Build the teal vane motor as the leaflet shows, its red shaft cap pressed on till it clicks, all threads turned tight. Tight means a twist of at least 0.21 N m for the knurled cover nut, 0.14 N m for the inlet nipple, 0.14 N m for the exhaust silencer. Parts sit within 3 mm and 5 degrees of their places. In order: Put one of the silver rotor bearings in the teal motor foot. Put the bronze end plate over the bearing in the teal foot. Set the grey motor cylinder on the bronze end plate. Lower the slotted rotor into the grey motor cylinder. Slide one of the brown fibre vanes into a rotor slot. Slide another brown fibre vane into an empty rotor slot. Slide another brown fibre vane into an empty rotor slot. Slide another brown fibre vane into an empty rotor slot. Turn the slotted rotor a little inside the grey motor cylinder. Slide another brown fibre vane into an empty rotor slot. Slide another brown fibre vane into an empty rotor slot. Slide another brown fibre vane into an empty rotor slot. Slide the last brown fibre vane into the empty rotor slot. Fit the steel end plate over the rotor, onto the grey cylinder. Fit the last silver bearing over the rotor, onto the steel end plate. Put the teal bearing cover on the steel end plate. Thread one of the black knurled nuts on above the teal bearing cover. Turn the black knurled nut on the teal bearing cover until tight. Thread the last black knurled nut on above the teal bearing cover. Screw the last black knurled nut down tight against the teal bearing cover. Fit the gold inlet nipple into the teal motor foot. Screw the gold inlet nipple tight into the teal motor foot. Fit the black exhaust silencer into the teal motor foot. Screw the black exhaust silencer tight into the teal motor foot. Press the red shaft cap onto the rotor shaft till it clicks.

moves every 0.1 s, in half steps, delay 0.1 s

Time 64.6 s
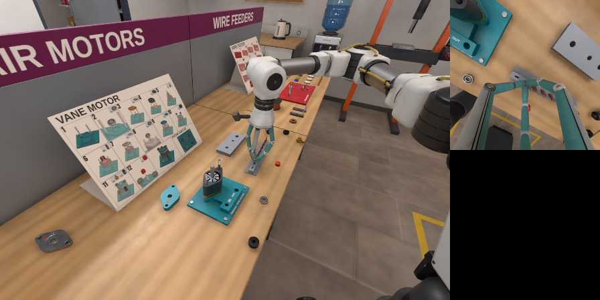C538 R534618397500600500541500591002t500494700i507504700m493504700e615542433

hold
Ri494497498m506497498
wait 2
R501468498
R500438496
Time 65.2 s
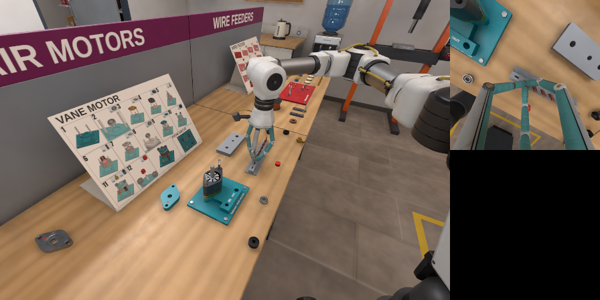C538 R534618397500600500541500591000t500495699i506504699m494504699e615542433

R495406492500506500500
R486392482500516500500
R460388464500532500500
R436390444501550498500
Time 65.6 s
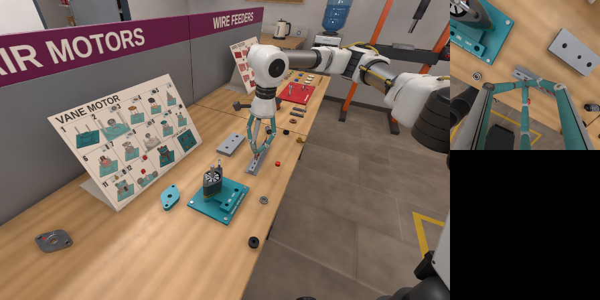C538 R533607396500600500543500590000t500495699i506504699m494504699e614542433

R411400425501570498500
R397414411501584498500
R387430403500594500500e347460463
R385446398502596501500e353454453
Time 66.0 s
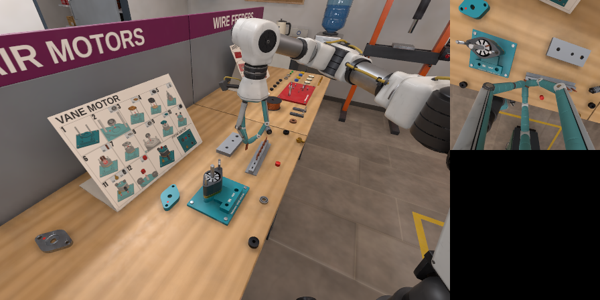C538 R521591386500600500570500572000t500495699i506504699m494504699e594541431

R382460399502590501500e364454446
R388476402502578501500
R403494416502560501500
R424512435501542503500
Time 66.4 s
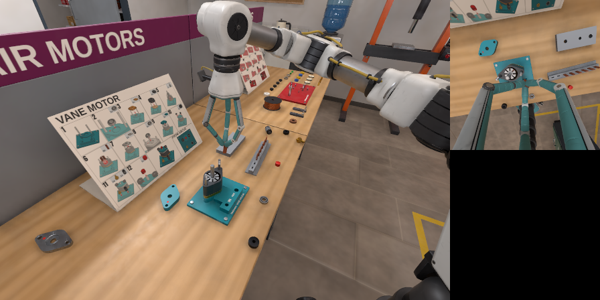C538 R503584371501600500595499530000t500495699i506504699m494504699e571534422

R454540459501526503500
R477568476
R491576490499506502500
R498570495t500503499i493497497m507497497
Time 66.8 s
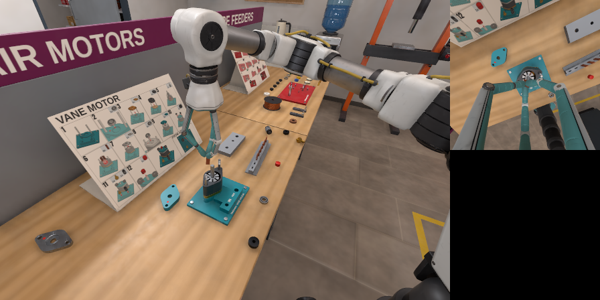C538 R493589363501600501599499512000t500495699i506504699m494504699e560535416

R501544496
hold
hold
hold
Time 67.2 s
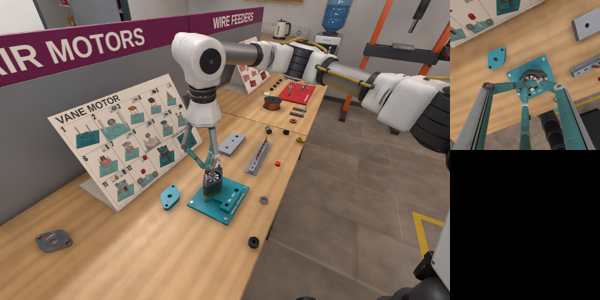C538 R492598362500600500599500511000t500495699i506504699m494504699e561538417

hold
R501498498502500494500
R500500496504502491500
R498500495504502491500
R498502495
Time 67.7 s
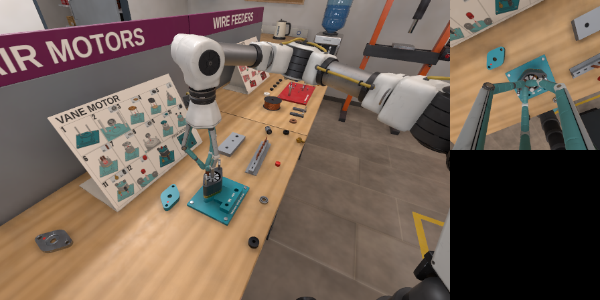C538 R492599362502600501599498511000t500495699i506504699m494504699e560538416

R501502498
R503504499
R503506499
R503506499
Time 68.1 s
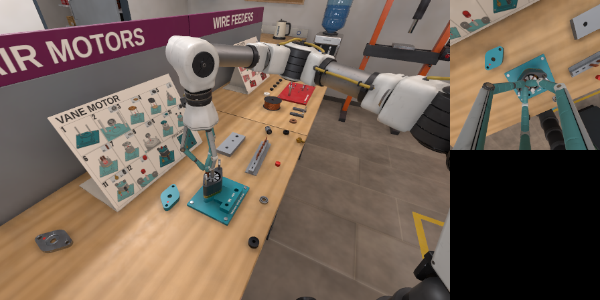C538 R492599362505600502599495510000t500495699i506504699m494504699e558539415

hold
hold
R501498496
R501498496
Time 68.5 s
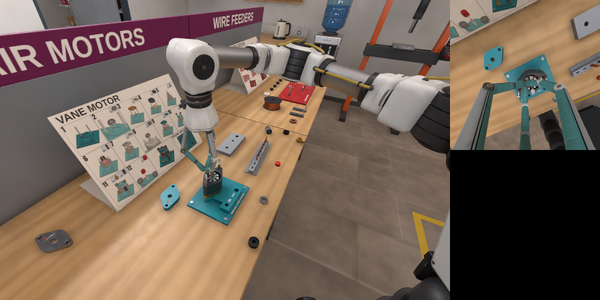C538 R492600362505600502599495510000t500495699i506504699m494504699e558539415

hold
hold
R501506498
R503512499
R503520499
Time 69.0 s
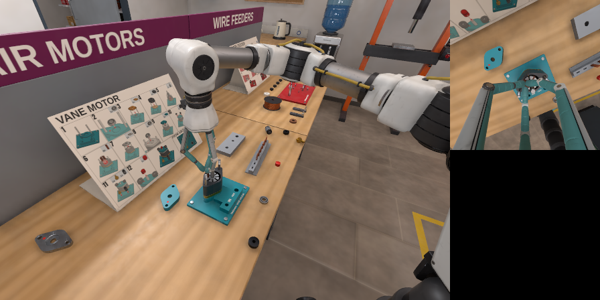C538 R492601362505600502599495510000t500495699i506504699m494504699e558539415

R503522497
R503522497
R503522497
hold
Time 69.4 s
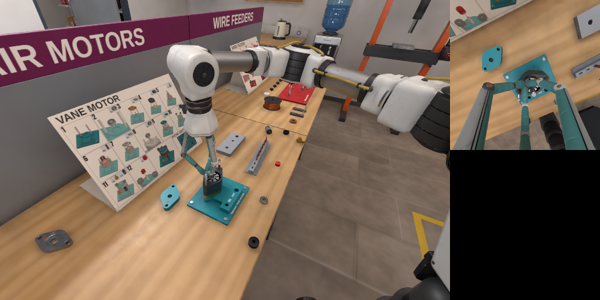C538 R492604362505600502599495510000t500495699i506504699m494504699e558540415

R503508499t500502500i494498498m505498498
Rt500501500i498499500m502499500
Rt500499500i501500500m499500500
Ri501501500m499501500
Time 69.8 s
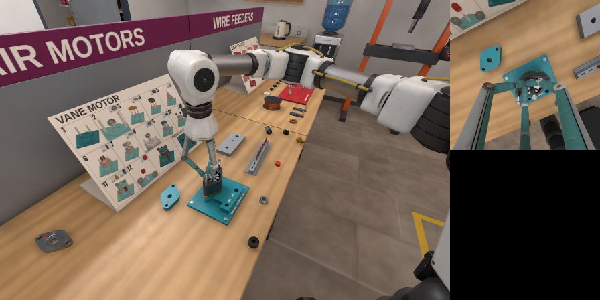C538 R492607362505600502599495510001t500494699i507504699m494504699e559541415

Rt500498499i502501499m499501499
Rt500497500i502501500m498501500
Rt500494500i505503500m495503500
Rt500493500
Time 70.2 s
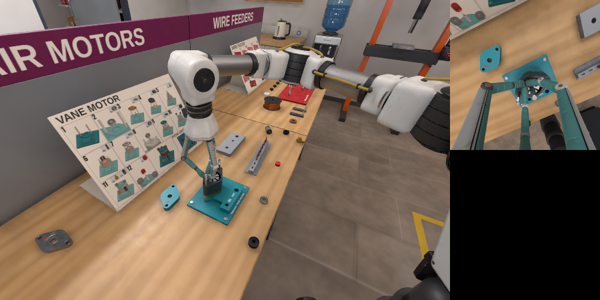C538 R492607362505600502599495510006t500492699i509505699m492505699e559541415

Rt500495500m496502500
hold
Ri501501500
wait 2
R501468496
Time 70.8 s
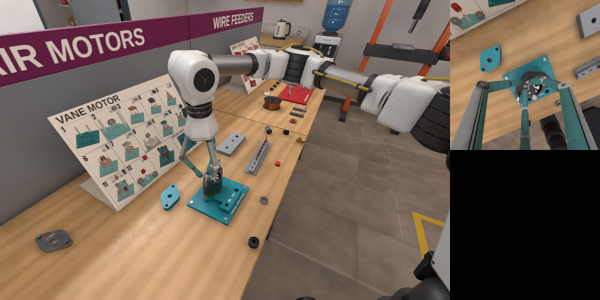C538 R492607362505600502599495510018t500485699i514508699m487508699e559541415

R501440496t500501500i498499500m502499500
R503418499t500502500i496498499m503498499e499466497
R509418504500496500500t500504499i494496498m506496498
R537430527500484500500t500499500i500499500m501500500
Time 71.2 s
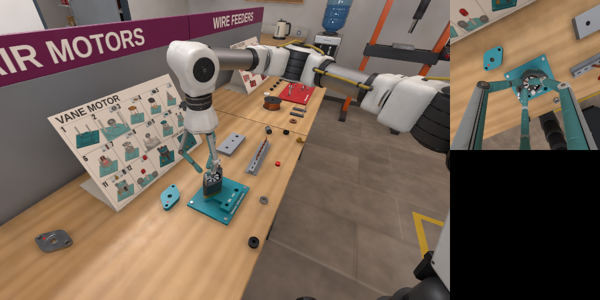C538 R492600362504600502599495510015t500486699i512507699m488507699e558539415

R567446555500468500500t500503499i496497499m504498499
R597466582497450501500t500499501i502502501m497502501
R613484597496434500500t500502500i497499500m502499500
R621502604495420502500t500498501i503502501m497502501
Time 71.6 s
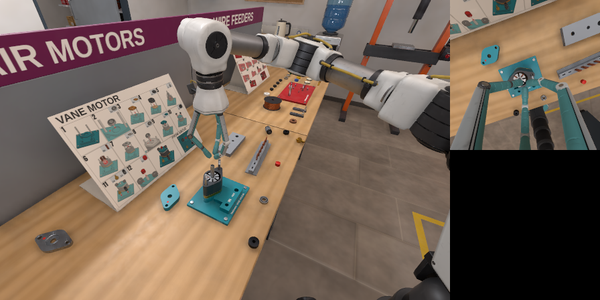C538 R500591369504600502597496523008t500488698i508505698m492505698e567536420

R623516605497410501500m498501501
R621528604497408503500
R618540601497410501500
R610554593497422501500
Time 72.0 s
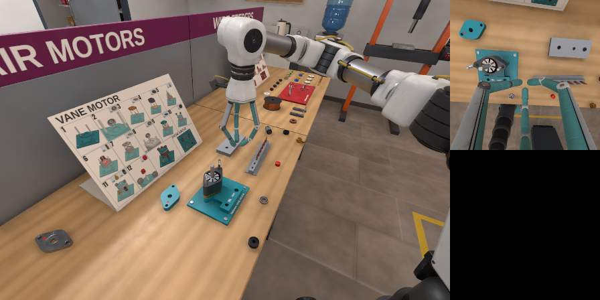C538 R518593386501600501577498563013t500487699i511506699m489507699e591539430

R597564582499434502500
R573566560499452502500
R550560538500468500500
R527542519500482500500
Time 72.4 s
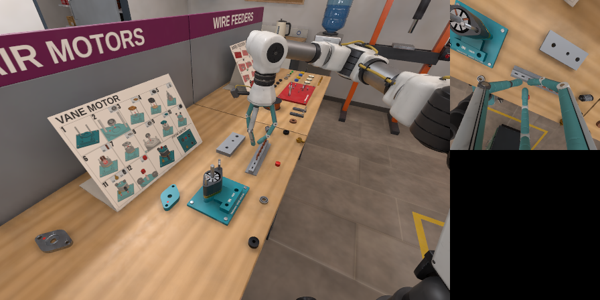C538 R534602400500600500548500588014t500487699i511507699m489507699e615541433

hold
hold
hold
hold
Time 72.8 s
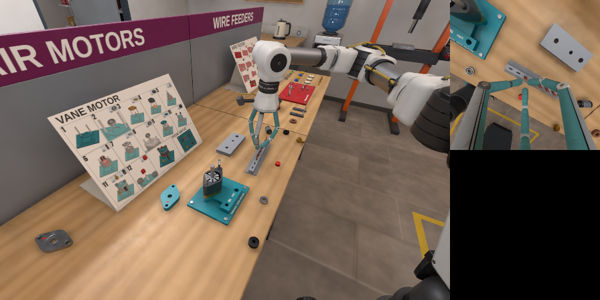C538 R537608403500600500541500591014t500487699i511507699m489507699e620542432

hold
R501508498500502500500
R501518498500504500500
R501530498
R501534496
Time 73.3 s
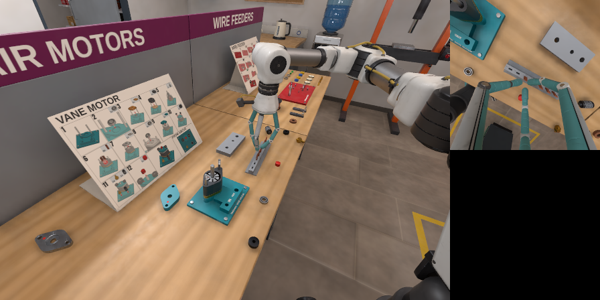C538 R537610403500600500542500591014t500487699i511507699m489507699e620542432

R501534496
R501534496
R503530499
R503522499t500502500i499499500m502499500
